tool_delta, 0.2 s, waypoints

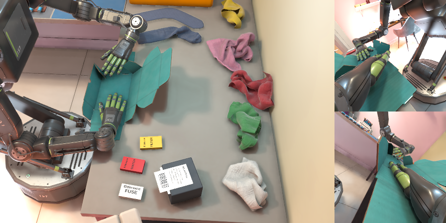R -233 1148 835, -2 89 46, 8 -46 88, 31, tips 59 102 74, 27 144 97, 5 153 102, -17 145 97, -40 123 85. L -248 1105 1120, -38 92 -10, 35 24 91, 29, tips 55 -104 74, 26 -140 101, 3 -155 100, -18 -145 97, -40 -123 85. Base. Camera 1853, 0 79 61, 100 0 0

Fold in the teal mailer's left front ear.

R504493511506503501494t493503500i500500500m500495505r502489511l500496504 L494489506494516514501t500500500i500497495m501501502r500500500l500500500 B500500500
